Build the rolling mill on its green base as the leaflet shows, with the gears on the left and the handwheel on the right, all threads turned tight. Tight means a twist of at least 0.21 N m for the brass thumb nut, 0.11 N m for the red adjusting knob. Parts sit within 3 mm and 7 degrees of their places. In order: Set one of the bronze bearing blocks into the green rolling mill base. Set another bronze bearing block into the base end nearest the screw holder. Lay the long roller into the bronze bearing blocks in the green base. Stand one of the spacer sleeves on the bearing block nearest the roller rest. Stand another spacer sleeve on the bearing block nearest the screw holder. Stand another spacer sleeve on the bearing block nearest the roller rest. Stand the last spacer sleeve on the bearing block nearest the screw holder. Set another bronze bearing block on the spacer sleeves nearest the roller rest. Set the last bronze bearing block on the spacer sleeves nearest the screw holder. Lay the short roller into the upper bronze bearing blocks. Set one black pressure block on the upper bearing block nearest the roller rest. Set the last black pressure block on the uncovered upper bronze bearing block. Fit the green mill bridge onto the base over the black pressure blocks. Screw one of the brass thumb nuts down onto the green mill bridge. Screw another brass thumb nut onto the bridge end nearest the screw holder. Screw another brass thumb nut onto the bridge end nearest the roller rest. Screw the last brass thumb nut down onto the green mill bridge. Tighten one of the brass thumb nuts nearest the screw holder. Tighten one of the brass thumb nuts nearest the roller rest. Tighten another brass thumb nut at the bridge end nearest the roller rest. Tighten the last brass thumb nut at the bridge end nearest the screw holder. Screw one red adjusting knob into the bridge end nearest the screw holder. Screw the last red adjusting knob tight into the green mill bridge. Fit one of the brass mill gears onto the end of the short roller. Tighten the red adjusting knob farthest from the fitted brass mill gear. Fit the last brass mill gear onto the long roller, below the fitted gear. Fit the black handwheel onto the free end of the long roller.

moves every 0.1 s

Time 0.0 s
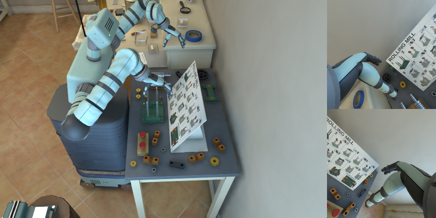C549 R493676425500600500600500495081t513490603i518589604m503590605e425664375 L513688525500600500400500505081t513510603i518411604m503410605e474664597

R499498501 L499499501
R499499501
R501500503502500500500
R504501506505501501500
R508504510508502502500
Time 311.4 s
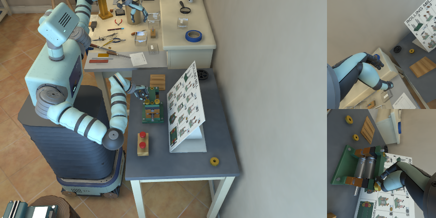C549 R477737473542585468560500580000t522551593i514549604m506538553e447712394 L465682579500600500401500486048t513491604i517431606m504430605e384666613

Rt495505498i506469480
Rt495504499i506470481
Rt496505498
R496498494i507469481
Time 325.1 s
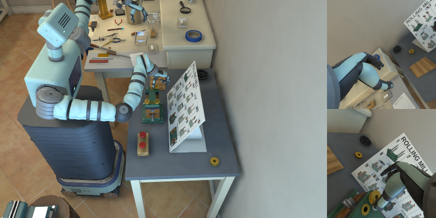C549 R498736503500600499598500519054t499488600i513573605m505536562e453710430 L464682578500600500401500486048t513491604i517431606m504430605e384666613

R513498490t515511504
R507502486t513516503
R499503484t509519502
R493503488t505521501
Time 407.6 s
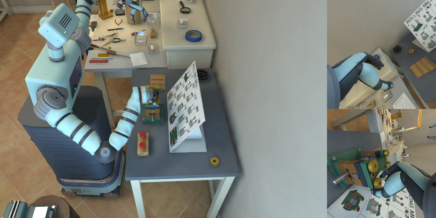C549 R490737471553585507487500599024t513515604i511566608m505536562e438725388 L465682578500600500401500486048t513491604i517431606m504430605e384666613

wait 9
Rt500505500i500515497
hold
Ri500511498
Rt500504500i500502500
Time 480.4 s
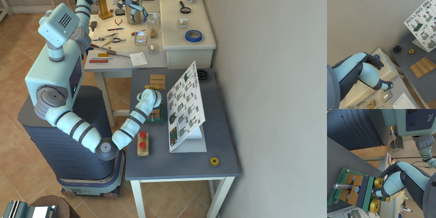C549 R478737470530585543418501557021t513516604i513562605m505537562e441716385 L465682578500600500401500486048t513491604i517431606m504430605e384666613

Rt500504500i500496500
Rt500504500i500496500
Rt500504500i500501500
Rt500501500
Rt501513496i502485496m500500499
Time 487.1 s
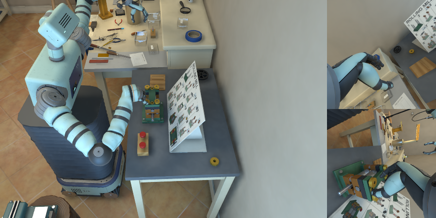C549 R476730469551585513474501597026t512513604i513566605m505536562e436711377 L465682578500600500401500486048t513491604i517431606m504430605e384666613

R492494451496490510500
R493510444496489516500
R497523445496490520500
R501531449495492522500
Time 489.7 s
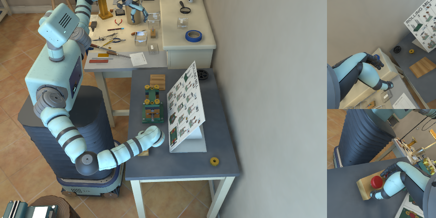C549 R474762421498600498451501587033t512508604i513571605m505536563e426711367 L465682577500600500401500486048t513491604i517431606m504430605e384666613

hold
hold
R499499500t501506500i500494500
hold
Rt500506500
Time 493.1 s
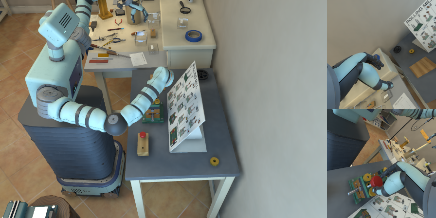C549 R485722469502600495451505587016t513520604i513559605m505538553e452691398 L465682578500600500401500486048t513491604i517431606m504430605e384666613

R501502509503500503500
R499503502501500501500
hold
R499500499
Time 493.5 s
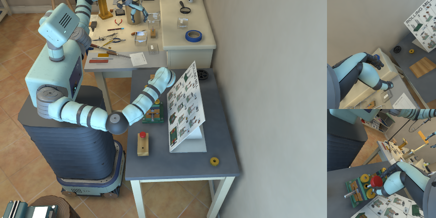C549 R486723471498600498451501587016t513520604i513559605m505538553e453693401 L465682578500600500401500486048t513491604i517431606m504430605e384666613

hold
R499499499
hold
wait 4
R498498498
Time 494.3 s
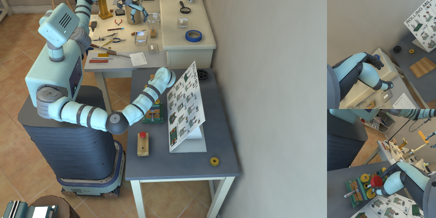C549 R486724471498600498451501587016t513520604i513559605m505538553e453693401 L465682578500600500401500486048t513491604i517431606m504430605e384666613

hold
hold
hold
R498500499499500502500
R498500499499500504500
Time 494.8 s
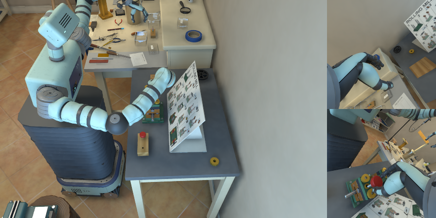C549 R486724471498600497451501587016t513520604i513559605m505538553e453693401 L465682578500600500401500486048t513491604i517431606m504430605e384666613

R498500499
R499501499500500501500
R499501499
R498501499
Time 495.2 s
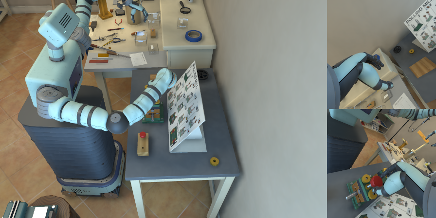C549 R485725471494600497451500587016t513520604i513559605m505538553e453693402 L465682578500600500401500486048t513491604i517431606m504430605e384666613

R498501499
R499500499t502519495
R499500499
R499501499
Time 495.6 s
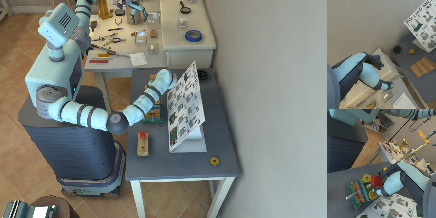C549 R485725471494600497451500587016t513520604i513559605m505538553e453694402 L465682578500600500401500486048t513491604i517431606m504430605e384666613

hold
hold
R499503499t503518495i502483495
R499505499t503516496i502485496
R499506499t502514497i501487497
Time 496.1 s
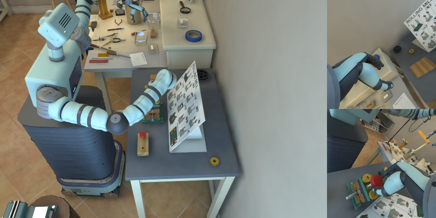C549 R485726471494600497451500587015t513520604i513558605m505538553e453694402 L465682578500600500401500486048t513491604i517431606m504430605e384666613

R499506499t502512497i502488497
R498505499t500510498i501491498
R498502499500504500500t499504499i500497499
R499500498500522500500t498493503i498507503m500499509
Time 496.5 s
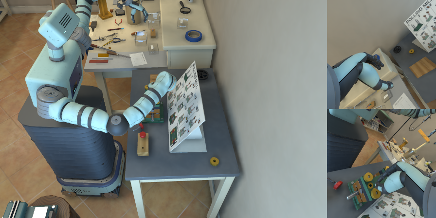C549 R485729471494600496453500588000t514533602i514546602m505537553e453696401 L465682578500600500401500486048t513491604i517431606m504430605e384666613

R499499498500523500500t499496503i499505503
Rt499498502i499503502
Rt500504501i500497501
Rt500505500i500496500
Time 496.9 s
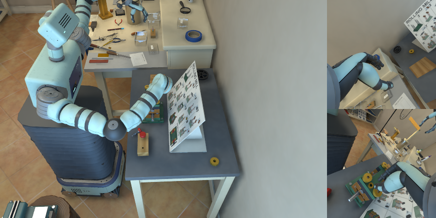C549 R485729471493600498472500596001t513530605i513551605m505536562e451696396 L465682577500600500401500486048t513491604i517431606m504430605e384666613

R499499500500500500500t500505500i501495500
Rt500505500i501494500
Rt500504500
Rt500502499i500497499
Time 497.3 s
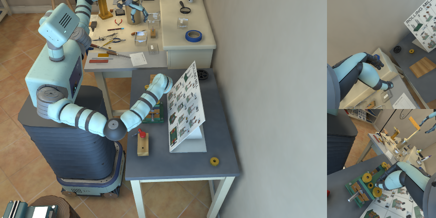C549 R485729471493600498472500596000t513535605i514546606m505536562e451697396 L465682578500600500401500486048t513491604i517431606m504430605e384666613

R495499500501500499500t500503499i500497499
R484500506502500495500t500493500i500507500
R477501513502500493500t500479501i499520501
R482500518t500472500i499526500
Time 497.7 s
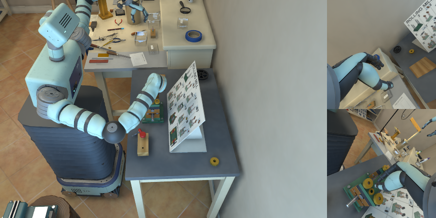C549 R480730474500600499472500596004t513528605i513552606m505536562e449698393 L465682578500600500401500486048t513491604i517431606m504430605e384666613

R493499521i499521499
R504499520
R511499515
R514498506
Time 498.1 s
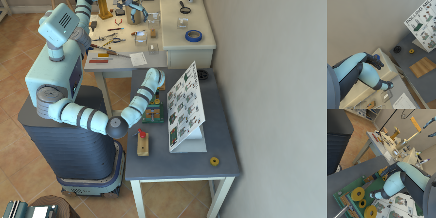C549 R481730483500600500472500596035t513507605i512572605m505536562e452698401 L465682578500600500401500486048t513491604i517431606m504430605e384666613

R514498496
R510498487
R503498482
R495499483
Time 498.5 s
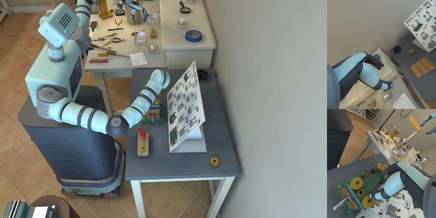C549 R485730479500600500472500596036t513506605i512573605m505536562e452698400 L465682578500600500401500486048t513491604i517431606m504430605e384666613

R488499487
R483498495
R482498503
R486499511
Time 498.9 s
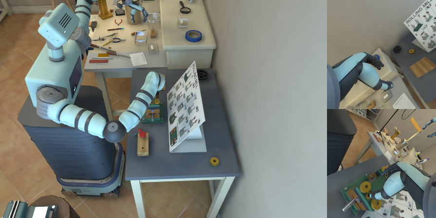C549 R479730477500600500472500596036t513506605i512573605m505536562e450698395 L465682578500600500401500486048t513491604i517431606m504430605e384666613

R494499516
R503499516
R511499511
R515498503
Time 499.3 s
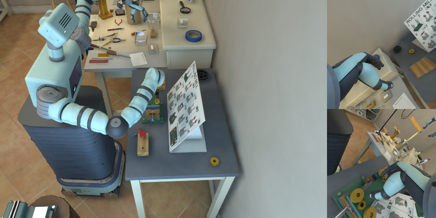C549 R480730483500600500472500596036t513506605i512573605m505536562e452698401 L465682578500600500401500486048t513491604i517431606m504430605e384666613

R515498495
R511498487
R504499482
R494499482
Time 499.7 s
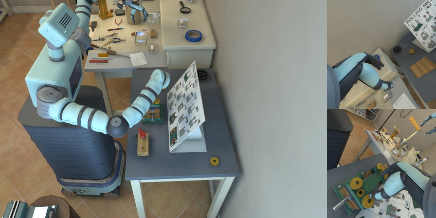C549 R486730479500600500472500596036t513506605i512573605m505536562e452698400 L465682578500600500401500486048t513491604i517431606m504430605e384666613

R487498487
R483498495
R482499503
R486499511
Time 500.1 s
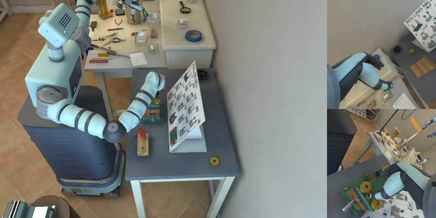C549 R479730477500600500472500596036t513506605i512573605m505536562e450699395 L465682577500600500401500486048t513491604i517431606m504430605e384666613

R494499516
R504499516
R511498512
R515498503
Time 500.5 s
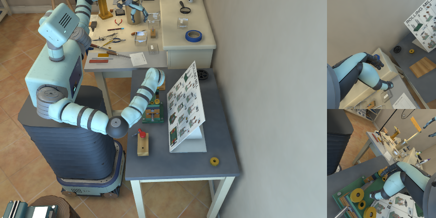C549 R480730483500600500472500596036t513506605i512573605m505536562e452698401 L465682578500600500401500486048t513491604i517431606m504430605e384666613

R515498495
R510498487
R503498482
R495499482
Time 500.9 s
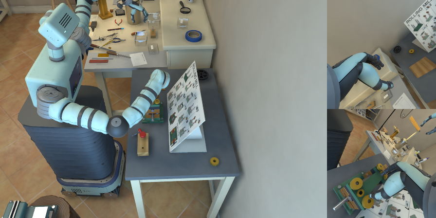C549 R485730479500600500472500596036t513506605i512573605m505536562e452698400 L465682578500600500401500486048t513491604i517431606m504430605e384666613

R487499487
R483499495
R483499503
R487499511
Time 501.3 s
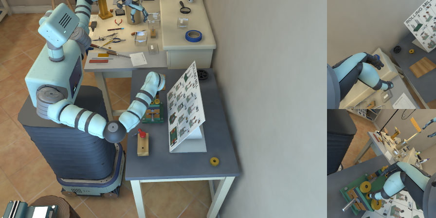C549 R480730476500600500472500596036t513506605i512573605m505536562e450699395 L465682577500600500401500486048t513491604i517431606m504430605e384666613

R494498516
R503498516
R510499511
R515499503
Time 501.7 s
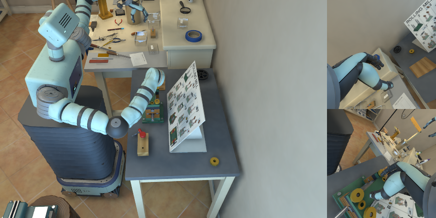C549 R480730483500600499472500596036t513506605i512573605m505536562e452699401 L465682578500600500401500486048t513491604i517431606m504430605e384666613

R515498497
hold
R501498498
hold
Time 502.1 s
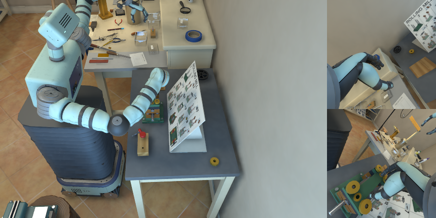C549 R485730483500600500472500596036t513506605i512573605m505536562e453698403 L465682578500600500401500486048t513491604i517431606m504430605e384666613

hold
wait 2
R499499498
R500499496
R501498494
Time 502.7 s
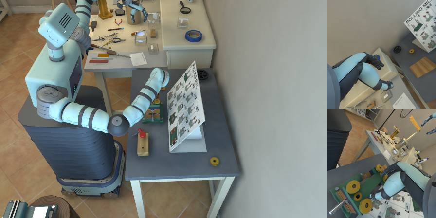C549 R485730482500600500472500596036t513506605i512573605m505536562e453699402 L465682578500600500401500486048t513491604i517431606m504430605e384666613

R501498494
R501499494
R500499493
R499498493
